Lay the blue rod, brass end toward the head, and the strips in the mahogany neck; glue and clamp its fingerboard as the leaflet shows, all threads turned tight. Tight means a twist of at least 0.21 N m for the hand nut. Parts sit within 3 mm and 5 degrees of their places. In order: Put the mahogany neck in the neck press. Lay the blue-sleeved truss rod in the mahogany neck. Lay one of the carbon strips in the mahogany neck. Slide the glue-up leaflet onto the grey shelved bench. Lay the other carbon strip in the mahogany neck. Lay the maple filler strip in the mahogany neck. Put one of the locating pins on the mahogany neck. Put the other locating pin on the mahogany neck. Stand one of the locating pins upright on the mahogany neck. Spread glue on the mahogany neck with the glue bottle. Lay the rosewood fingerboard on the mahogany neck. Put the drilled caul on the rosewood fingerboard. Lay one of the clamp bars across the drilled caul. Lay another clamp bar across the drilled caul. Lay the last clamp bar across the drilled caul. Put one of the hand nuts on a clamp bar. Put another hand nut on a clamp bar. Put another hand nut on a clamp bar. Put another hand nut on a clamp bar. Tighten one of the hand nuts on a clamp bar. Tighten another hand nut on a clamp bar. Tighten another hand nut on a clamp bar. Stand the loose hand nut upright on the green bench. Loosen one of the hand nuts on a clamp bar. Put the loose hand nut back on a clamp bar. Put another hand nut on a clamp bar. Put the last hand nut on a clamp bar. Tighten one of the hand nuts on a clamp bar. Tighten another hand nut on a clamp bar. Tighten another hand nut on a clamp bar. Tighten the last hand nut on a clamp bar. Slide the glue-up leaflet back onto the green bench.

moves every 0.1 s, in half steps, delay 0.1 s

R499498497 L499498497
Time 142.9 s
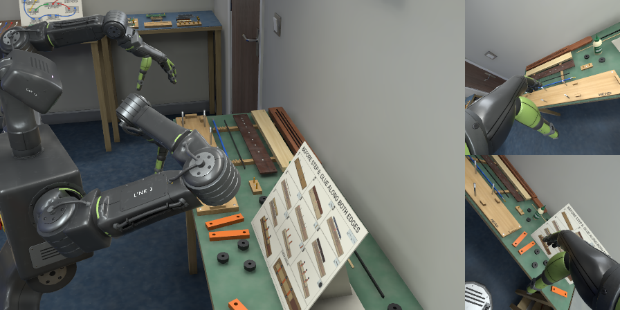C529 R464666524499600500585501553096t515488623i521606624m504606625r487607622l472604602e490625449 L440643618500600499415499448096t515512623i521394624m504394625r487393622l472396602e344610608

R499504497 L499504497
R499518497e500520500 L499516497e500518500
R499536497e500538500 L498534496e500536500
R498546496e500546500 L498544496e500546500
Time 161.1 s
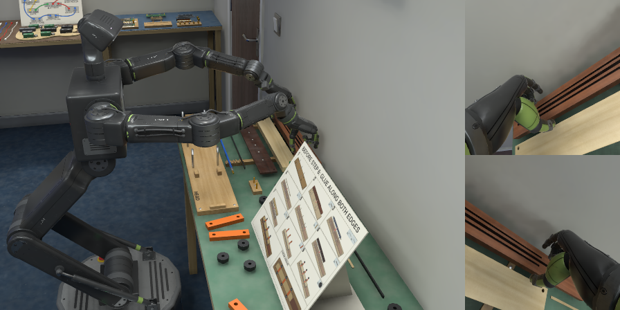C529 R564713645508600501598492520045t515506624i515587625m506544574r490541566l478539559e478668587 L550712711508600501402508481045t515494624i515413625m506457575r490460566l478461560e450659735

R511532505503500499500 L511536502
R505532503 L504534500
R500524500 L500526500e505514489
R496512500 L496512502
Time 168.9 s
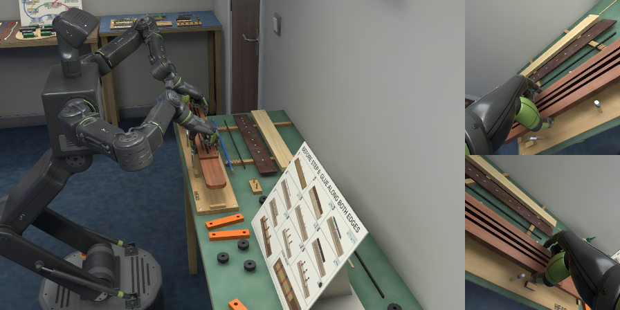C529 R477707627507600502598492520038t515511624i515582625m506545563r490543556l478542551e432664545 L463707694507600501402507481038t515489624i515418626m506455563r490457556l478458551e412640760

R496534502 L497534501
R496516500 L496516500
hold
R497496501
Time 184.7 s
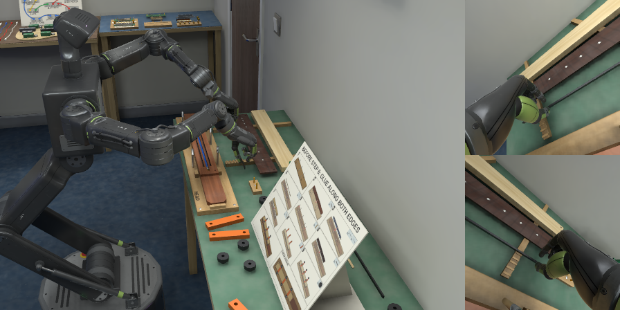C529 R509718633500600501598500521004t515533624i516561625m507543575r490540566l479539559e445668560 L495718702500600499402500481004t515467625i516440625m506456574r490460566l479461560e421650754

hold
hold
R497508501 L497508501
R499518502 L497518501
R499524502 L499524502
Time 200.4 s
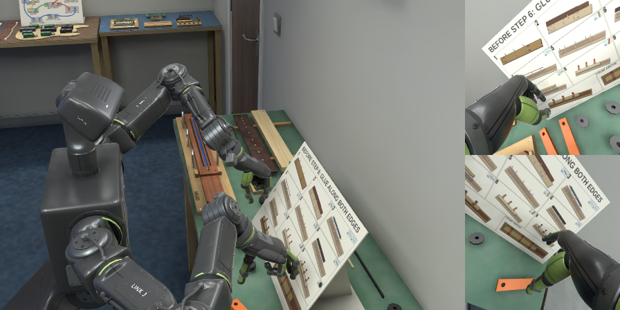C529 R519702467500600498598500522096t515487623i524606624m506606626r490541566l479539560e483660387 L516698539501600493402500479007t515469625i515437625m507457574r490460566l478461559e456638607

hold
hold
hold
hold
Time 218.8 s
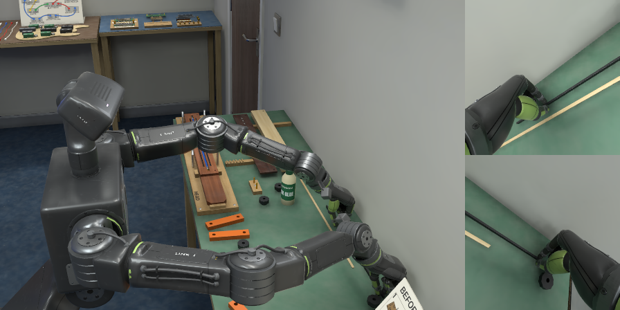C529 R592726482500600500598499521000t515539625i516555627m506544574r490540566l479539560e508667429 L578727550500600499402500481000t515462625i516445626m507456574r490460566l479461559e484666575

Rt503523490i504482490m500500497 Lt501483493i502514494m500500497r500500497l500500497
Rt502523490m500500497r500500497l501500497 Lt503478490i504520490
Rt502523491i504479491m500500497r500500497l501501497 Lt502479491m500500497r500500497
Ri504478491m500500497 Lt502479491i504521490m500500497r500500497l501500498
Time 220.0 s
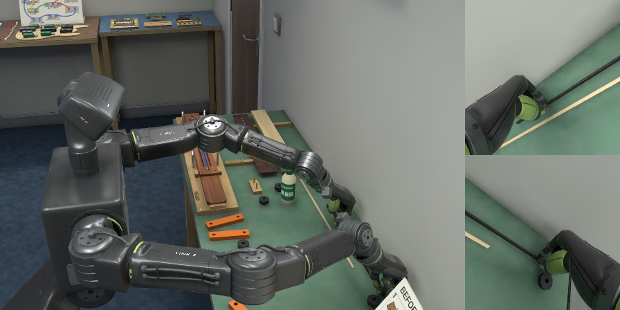C529 R592725482500600500598500521000t515541624i517554626m506544564r490541557l478541552e508667429 L578726550500600499402500481000t515459624i516446625m507456565r491459558l479460552e483665575

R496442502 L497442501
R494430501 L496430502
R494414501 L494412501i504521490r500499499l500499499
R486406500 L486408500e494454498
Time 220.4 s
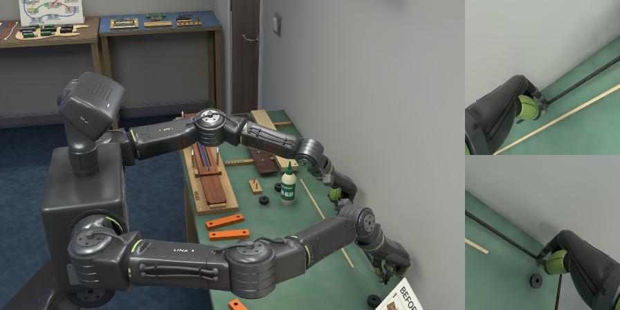C529 R592714482500600500598500521000t515541624i517554626m506545563r490542556l478542551e507661428 L578714550500600499402500481000t515459624i516446625m507455563r490459557l479459552e483660576

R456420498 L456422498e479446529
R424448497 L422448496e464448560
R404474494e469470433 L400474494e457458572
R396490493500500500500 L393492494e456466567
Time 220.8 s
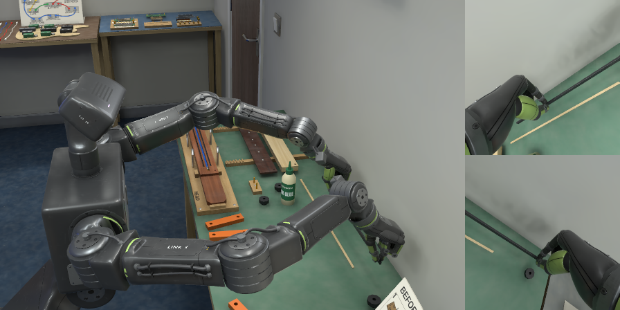C529 R584698481501600500598499521000t515541624i517554626m506545563r490542556l478542551e504653421 L570699549500600500402500481000t515459624i517446625m507455563r490458556l478458551e478648583

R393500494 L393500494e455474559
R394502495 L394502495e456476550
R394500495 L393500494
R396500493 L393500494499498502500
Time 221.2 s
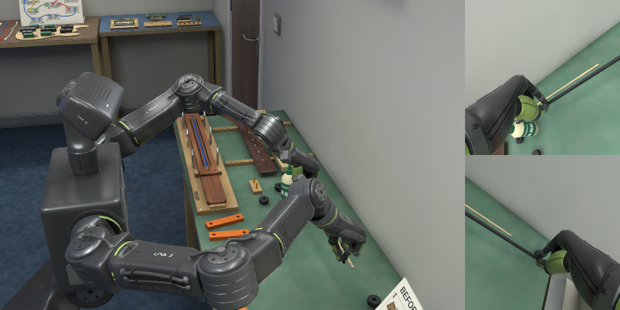C529 R561697479501600500598499521000t515541624i517554626m506545563r490542556l478542551e497649407 L547698548501600500402501481000t515459624i517446625m507455563r490458556l478458551e467641597

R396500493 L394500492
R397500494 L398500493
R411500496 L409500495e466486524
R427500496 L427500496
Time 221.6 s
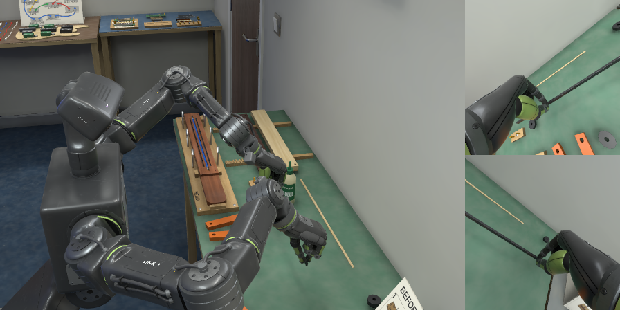C529 R539697477501600500598499521000t515541624i517554626m506545563r490542556l478542551e490649398 L524698546501600500402501480000t515459624i517446625m507455563r490458556l478458551e458639605

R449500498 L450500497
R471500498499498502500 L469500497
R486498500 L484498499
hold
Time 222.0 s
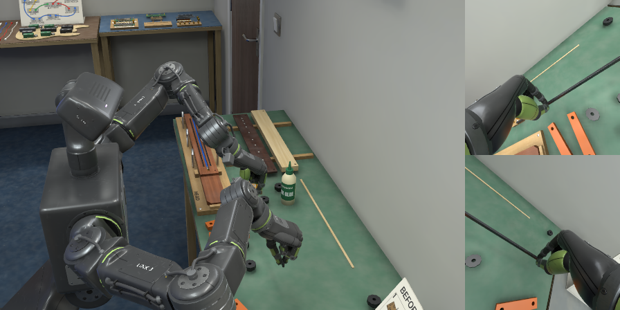C529 R528698476501600500598499521000t515541624i517554626m506545563r490542556l478542551e488649395 L513698545500600500402500480000t515459624i517446625m507455563r490458556l478458551e453637608

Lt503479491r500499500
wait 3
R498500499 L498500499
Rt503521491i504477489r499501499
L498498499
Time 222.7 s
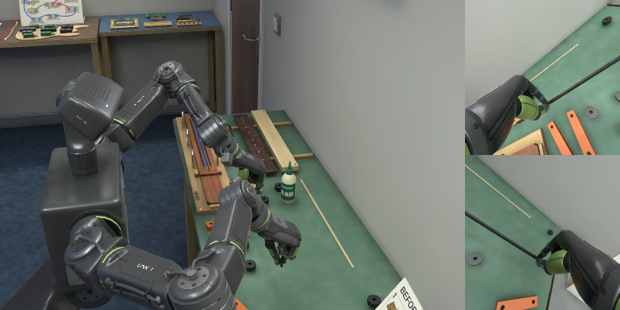C529 R527698476500600500598500521000t515541624i517554626m506545563r490542556l478542551e488649395 L512698545500600500402500480000t515459624i517446625m507455563r490457556l478458551e453637608

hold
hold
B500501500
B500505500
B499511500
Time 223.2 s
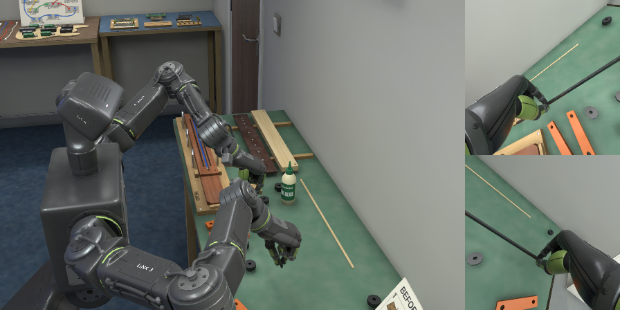C529 R527698476500600500598500521000t515541624i516554626m506545563r489543556l478542551e487649395 L512698545500600500402500480000t515459624i517446625m507455563r490457556l478458551e453637608

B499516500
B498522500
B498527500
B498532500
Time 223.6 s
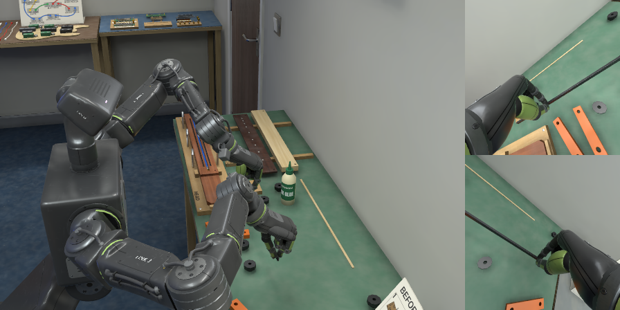C529 R525698484500600500598500521000t515541624i516554626m506545563r489543556l478542551e486649401 L510698553500600500402500480000t515459624i517446625m507455563r490457556l478458551e451637615

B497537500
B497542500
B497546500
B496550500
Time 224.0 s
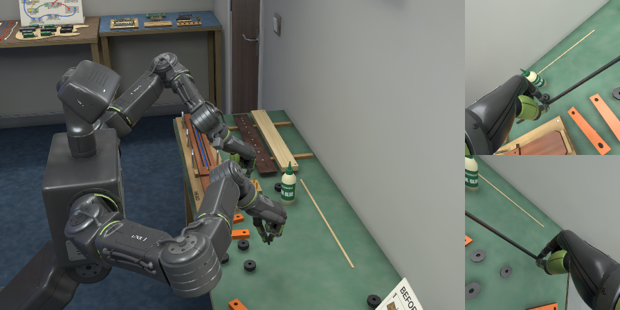C529 R521698500500600500598500521000t515541624i516554626m506545563r489543556l478542551e481649416 L506698569500600500402500480000t515459624i517446625m507455563r490457556l478458551e447637630

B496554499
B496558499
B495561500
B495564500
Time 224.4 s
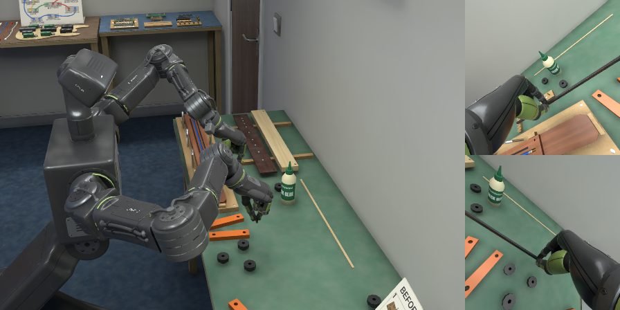C529 R514698523500600500598500521000t515541624i516554626m506545563r489543556l478542551e475649438 L499698592500600500402500480000t515459624i517446625m507455563r490457556l478458551e441637652

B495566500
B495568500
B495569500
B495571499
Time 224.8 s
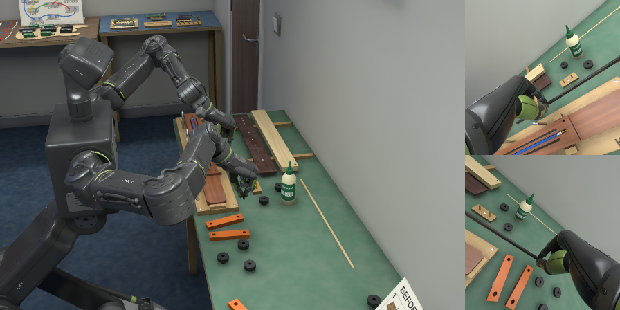C529 R506698551500600500598500521000t515541624i516554626m506545563r489543556l478542551e467649466 L491698620500600500402500480000t515459624i517446625m507455563r490457556l478458551e433637679

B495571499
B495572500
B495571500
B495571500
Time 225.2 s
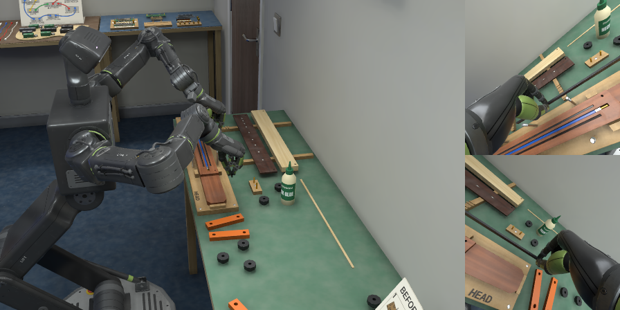C529 R497698581500600500598500521000t515541624i516554626m506545563r489543556l478542551e458649495 L482698650500600500402500480000t515459624i517446625m507455563r490457556l478458551e425637709

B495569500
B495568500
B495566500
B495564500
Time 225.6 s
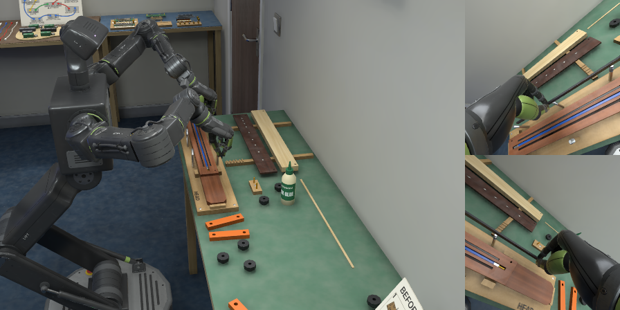C529 R489698609500600500598500521000t515541624i516554626m506545563r489543556l478542551e450649524 L474698678500600500402500480000t515459624i517446625m507455563r490457556l478458551e416637738

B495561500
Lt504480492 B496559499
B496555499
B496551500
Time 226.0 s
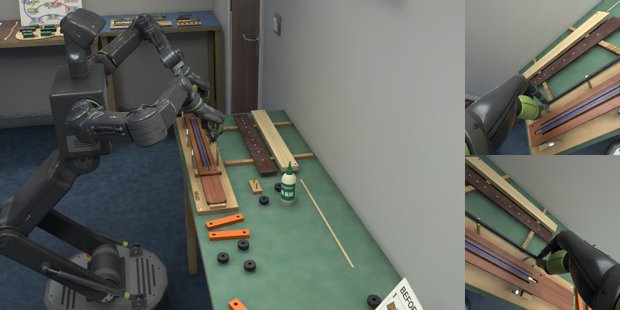C529 R481698635500600499598500521000t515541624i516554626m506545563r489543556l478542551e442649550 L467698704500600500402500480000t516459624i517447625m507455563r490457556l478458551e409637764

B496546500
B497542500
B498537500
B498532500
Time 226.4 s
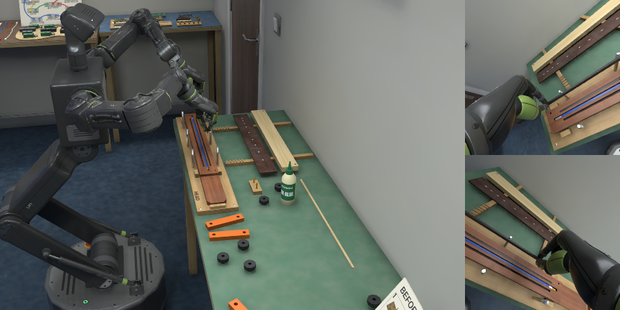C529 R476698654500600499598500521000t515541624i516554626m506545563r489543556l478542551e436649570 L461698723500600500402500480000t516460624i517447625m507455563r490457556l478458551e403637784

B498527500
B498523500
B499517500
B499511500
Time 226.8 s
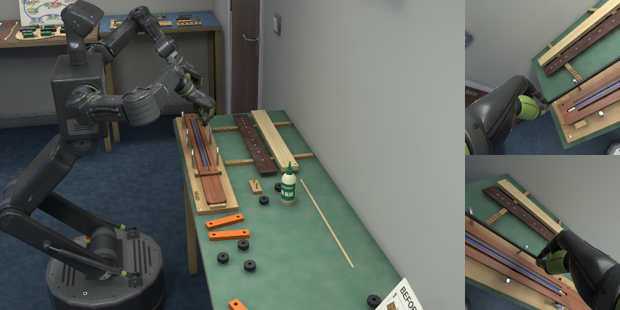C529 R473698665500600499598500521000t515541624i516554626m506545563r489543556l478542551e433649582 L458698734500600500402500480000t516460624i517447625m507455563r490457556l478458551e400637796

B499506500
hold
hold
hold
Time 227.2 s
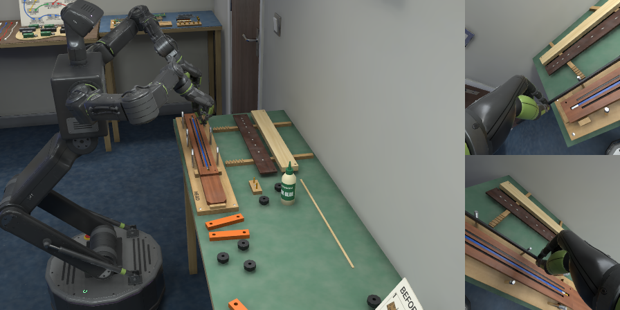C529 R472698667500600499598500521000t515541624i516554626m506545563r489543556l478542551e432649585 L458698736500600500402500480000t516460624i517447625m507455563r490457556l478458551e399637799

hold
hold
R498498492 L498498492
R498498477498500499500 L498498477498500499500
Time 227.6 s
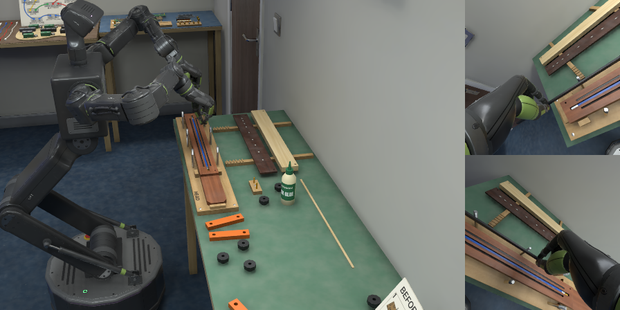C529 R472698666500600500598500521000t515541624i516554626m506545563r489543556l478542551e432649585 L458698735500600500402500480000t516460624i517447625m507455563r490457556l478458551e399637799

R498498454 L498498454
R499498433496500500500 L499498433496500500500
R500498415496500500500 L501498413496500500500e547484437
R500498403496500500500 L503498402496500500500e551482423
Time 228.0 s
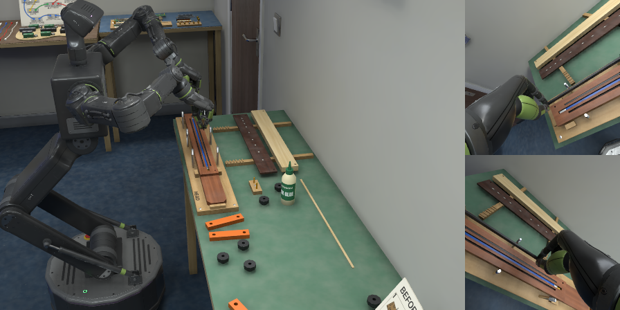C529 R473698655501600497598500521000t515541624i516554626m506545563r489543556l478542551e426652578 L458698724500600498402500480000t516460624i517447625m507455563r490457556l478458551e405636793

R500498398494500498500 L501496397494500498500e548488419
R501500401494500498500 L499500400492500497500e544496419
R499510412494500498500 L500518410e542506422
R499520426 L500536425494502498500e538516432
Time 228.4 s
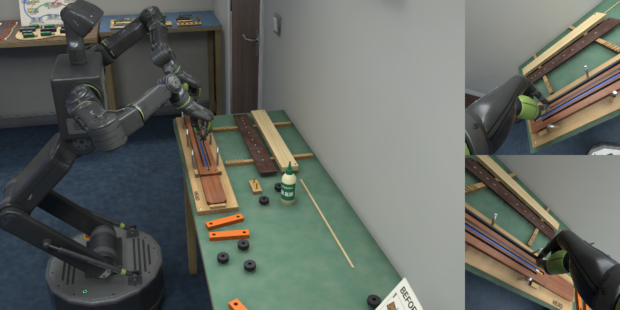C529 R474698633502600494598500521000t515541624i516554626m506545563r489543556l478542551e411660566 L459699702501600494402500480000t516460624i517447625m507455563r490457556l478458551e415633776

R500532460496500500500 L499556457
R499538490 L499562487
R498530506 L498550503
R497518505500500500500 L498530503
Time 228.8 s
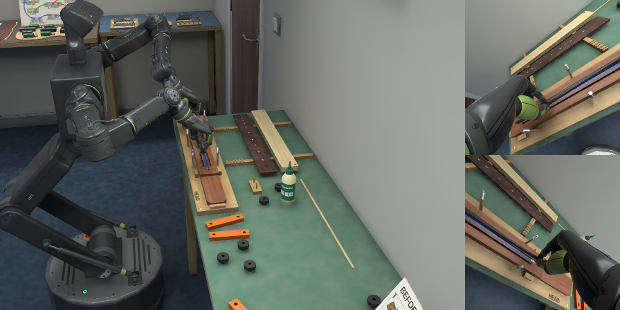C529 R474706625502600492598500521000t515541624i516554626m506545563r489543556l478542551e403665562 L459711694501600492402499481000t516460624i517447625m507455563r490457556l478458551e422638766

R496508502 L497514501
hold
hold
hold
